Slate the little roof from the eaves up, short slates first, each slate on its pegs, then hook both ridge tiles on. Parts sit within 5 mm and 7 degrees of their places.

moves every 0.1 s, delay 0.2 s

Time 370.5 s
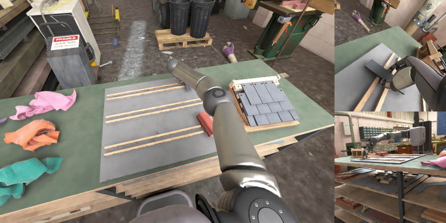C553 R528627401495597526597499524013t513521604i514556605m506537556r492534550e540575315 E486553

R502487495500496500500
R503484493500491500500m500500498r500501498
R506482490500484500500
R507482487500478500500
R509483485500472500500
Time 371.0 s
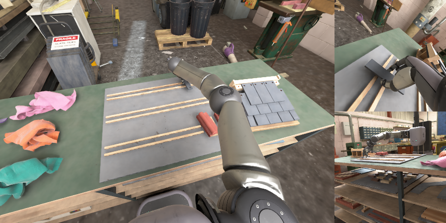C553 R529623400494597525595499530013t513521604i514556605m506537554r492534548e544572315 E486553

R510483483500467500500m500501499r500501499e558492480
R512483480500463500500
R513482478500461500500
R514481476500460500500
R515482474500459501500
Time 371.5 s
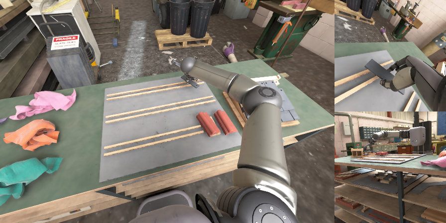C553 R533616393484597520574499568013t513521604i514556605m506538552r492536547e566567309 E486553

R516482472500459501500
R517482471500459501500
R518482470500459500500
R518482470501459500500t503520494
R518482470501459500500
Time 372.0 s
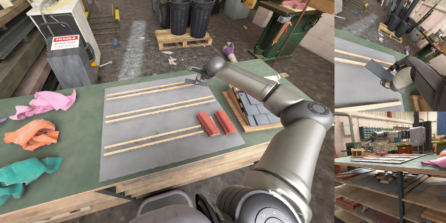C553 R539609382475596507524499597013t513521604i514556605m506538552r492536547e586566295 E486553

R518482470500459500500
R518483470500459500500
R517484470500459500500
R516485471500459500500
R515485471500459500500
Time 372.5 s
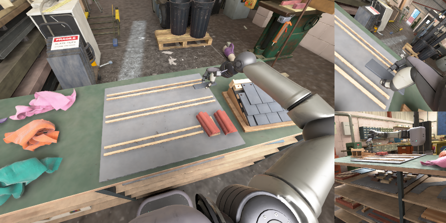C553 R548602368475596491461499592013t513521604i514556605m506538552r492536547e596567282 E486553

R515486472500458500500e498502504
R514486473500458500500
R513488475499458500500
R511490477499458500500
R510491479499458500500
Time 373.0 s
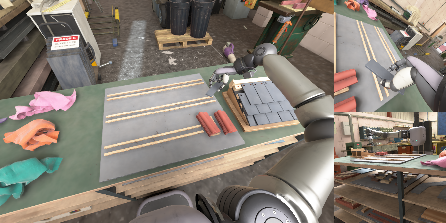C553 R554597357483596480420498559013t514521604i514556605m506538552r492536547e596568282 E486553

R508493481499459500500
R507494484500463499500
R506496487500467499500
R504498489500475499500
R503500492499482500500
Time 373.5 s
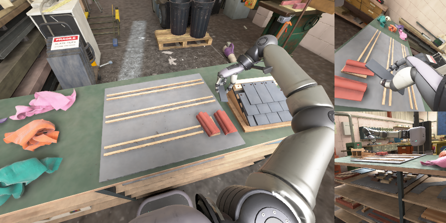C553 R559594349497596473400498506013t514521604i514556605m506538552r492536547e591566290 E486553

R501501495499490500500
hold
hold
hold
hold
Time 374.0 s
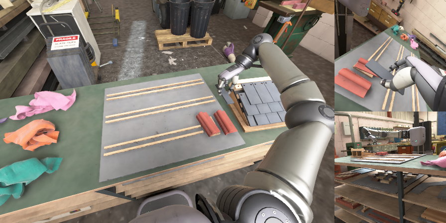C553 R560595347502596473401498485013t514521604i514556605m506538552r492536547e588565293 E486553

B500494500
B500484500
B500472500
B500462499
Rt504520494 B500452499
B500444499
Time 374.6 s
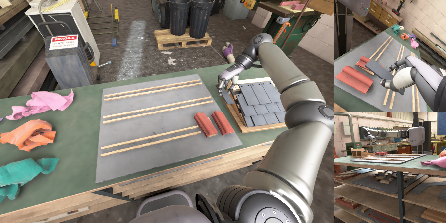C553 R561594347503596473401499485013t514521604i514556605m506538552r492536547e589565293 E486553

B500438500
B500434499
B500432499
Rt500520494 B500432499
B499434499
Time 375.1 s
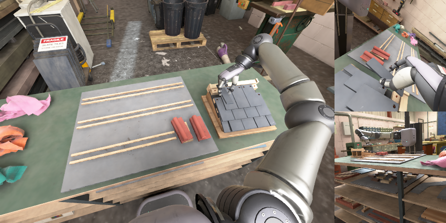C553 R561595347503596472401498485013t516521604i514556605m506538552r492536547e588565293 E486553

B499438499
B500444499
B500451500
B500460500
B500471500
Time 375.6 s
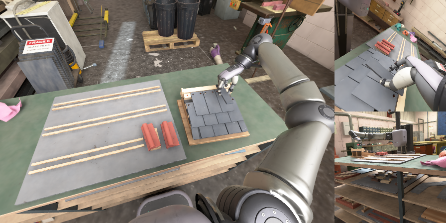C553 R560595347502596473401498485013t515521604i514556605m506538552r492536547e587565293 E486553

B500482499
hold
hold
hold
hold
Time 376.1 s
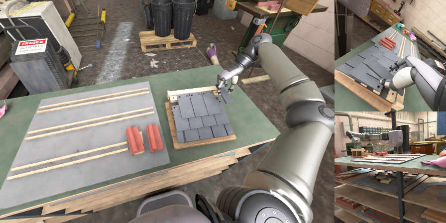C553 R560595347502596472401498485013t515521604i514556605m506538552r492536547e587565293 E486553

hold
hold
hold
R499500499501500500500t500519494
R503508499505499500500
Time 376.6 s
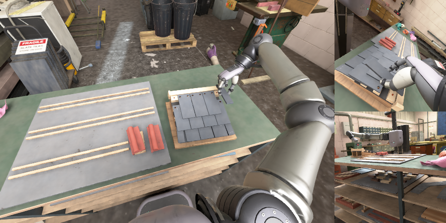C553 R560595347502596472401498485013t515522604i514556605m506538552r492536547e588565293 E486553

R506518500509497501500
R506525501509497501500
R504526503507498501500
R500521503
R499515503
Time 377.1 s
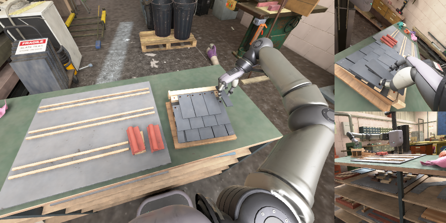C553 R562599348502598480401499483013t514522604i514556605m506538552r492536547e590567291 E486553

R498509501
R498505500
hold
hold
R499499499
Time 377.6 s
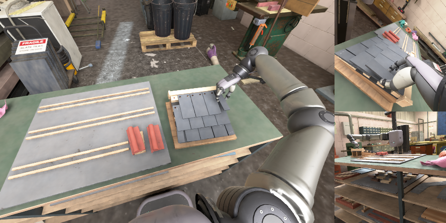C553 R562606349502598483402499482013t514522604i514556605m506538552r492536547e590568290 E486553

hold
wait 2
R499499500495500499500
R499499501491500498500
R499500500
R499500498495500499500
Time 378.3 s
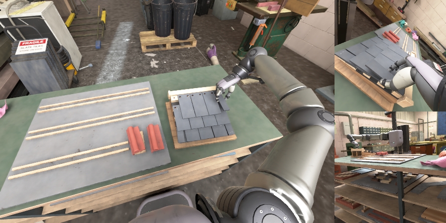C553 R562607349502598480402499482013t514522604i514556605m506538552r492536547e590568291 E486553

hold
R500500496
hold
hold
hold
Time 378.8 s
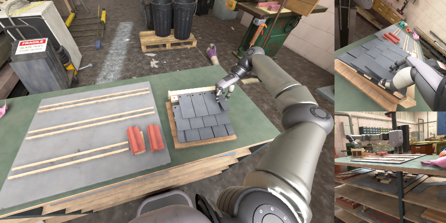C553 R562607348503597474402499483013t513522604i514556605m506538552r492536547e588568293 E486553

R499499499
hold
R499500500
R499500501
hold
hold
R499500500
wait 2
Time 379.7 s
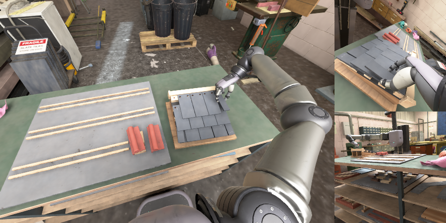C553 R562607349503597474402499483013t513522604i514556605m506538552r492536547e587568294 E486553

Rt501510497i500490497
Rt500501500i500500501
Rt500499500i500502500
Rt500498500i500503500
Rt500497500i500505500
Rt500493500i500509500m500499502r500499502
Ri499511500m500498506r500499504
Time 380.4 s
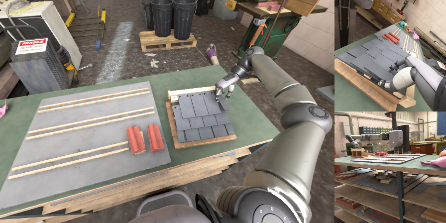C553 R562607349503597474402499483017t513518605i514557605m506538552r492536547e587568294 E486553

Rt500496500i499510500m500499507r500500505
Ri498508500m500499506r500499505
Rm500500505r500499505
hold
hold
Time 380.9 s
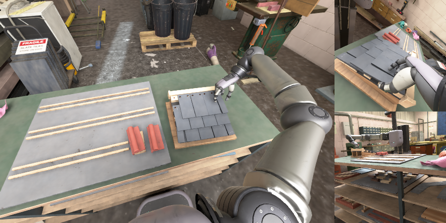C553 R562607349503597474402499483027t513513605i513567605m506536559r492535552e587568294 E486553

Ri499502500r500500501
R499499499
R499498499i499501500
R499496499i499500500
R499491498
R500484496i501497500
R500478494i501497500
R500475493
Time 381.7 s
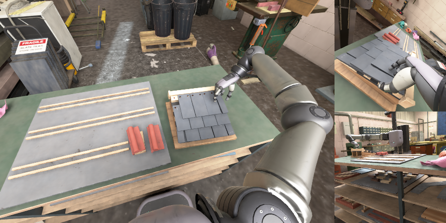C553 R562606349503597474402499483028t513512605i512569605m506536562r492534555e588568294 E486553

R500478494
hold
hold
R499498499
hold
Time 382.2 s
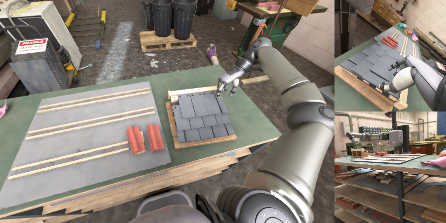C553 R562598347503597474402499483026t513512605i513566605m506536562r492534555e589565292 E486553

hold
hold
hold
R498500499
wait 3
B500501500
B500509500
B499522500
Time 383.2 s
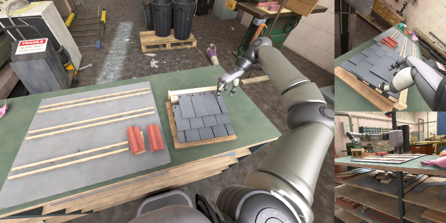C553 R562598347503597474402499483026t513512605i513566605m506536562r492534555e589565292 E486553

B498538501
R495497498 B497550501
B497557501
B497558501
B497554501
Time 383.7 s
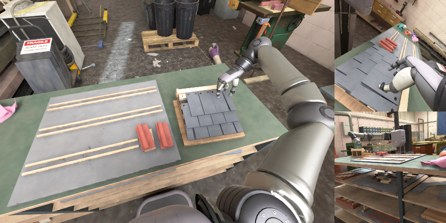C553 R561598346503597474402499483026t513512605i513566605m506536562r492534555e588565292 E486553

B498545500
B499532500
B499516500
B497505495
B491503482
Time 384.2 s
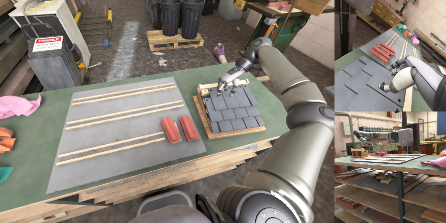C553 R563597347504597474402499483026t513512605i513566605m506536562r492534555e590565293 E486553

B484508466
B476514451
B471518440
B467521432
B466522428
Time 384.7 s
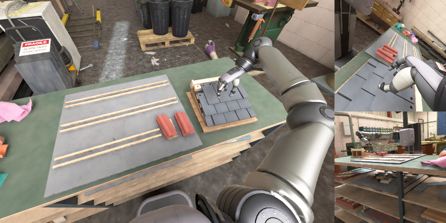C553 R562598346503596474402499483026t513512605i513566605m506536562r492534555e588565291 E486553

B467521428
B469519434
B473517443
B479513455
B486508470
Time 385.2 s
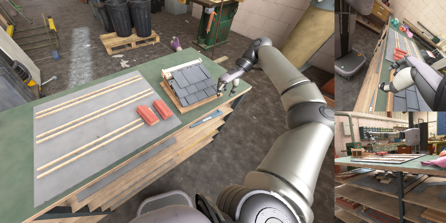C553 R562597347503597474402499483026t513512605i513566605m506536562r492534555e588565293 E486553

B494503486
B497500492
B496497486
B492495474
B488493462
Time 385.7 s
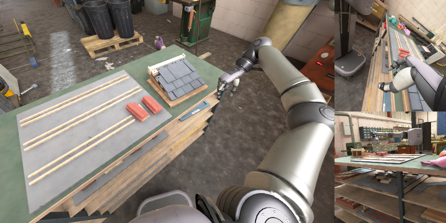C553 R562597347503597474402499483026t513512605i513566605m506536562r492534555e589565292 E486553

B484492451
B481490441
B479489434
B477488428
B476488423
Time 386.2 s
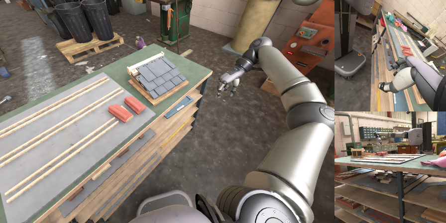C553 R562598346503597474402499483026t513512605i513566605m506536562r492534555e589565292 E486553

B475488420
B474488419
B474487420
B476488423
B477489427
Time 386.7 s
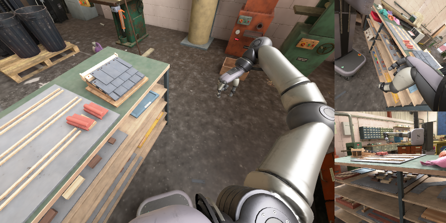C553 R562598347503597474402499483026t513512605i513566605m506536562r492534555e588565292 E486553

B479489433
B482490441
B485492451
B488494461
B491495472
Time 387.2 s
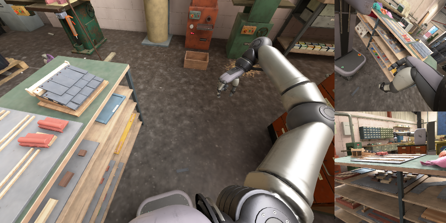C553 R562597347503597474402499483026t513512605i513566605m506536562r492534555e588565293 E486553

B495497483
hold
hold
hold
hold
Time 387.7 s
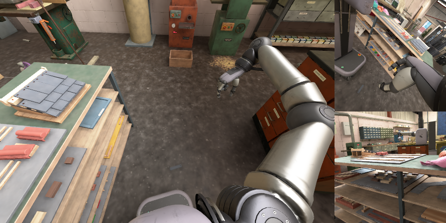C553 R562597347503597474402499483026t513512605i513566605m506536562r492534555e588565293 E486553

hold
hold
R499502499
R499505499e500506500
R499509499e500511500
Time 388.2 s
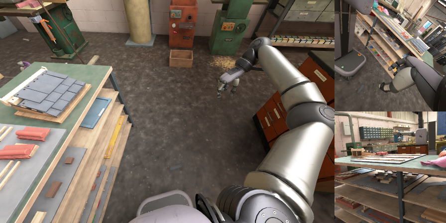C553 R562598347503597474402499483026t513512605i513566605m506536562r492534555e589565292 E486553

R499513499e500516500
R499517500e499518501
R499521499e500522500
R499525499e500526500
R499528499e500530500
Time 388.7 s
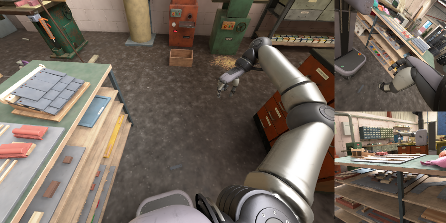C553 R562597347503597474402499483026t513512605i513566605m506536562r492534555e589565292 E486553

R500532499e500531500
R499536500e500532499
R499535500e500531499
R499531499e500531500
R499529499e500530500
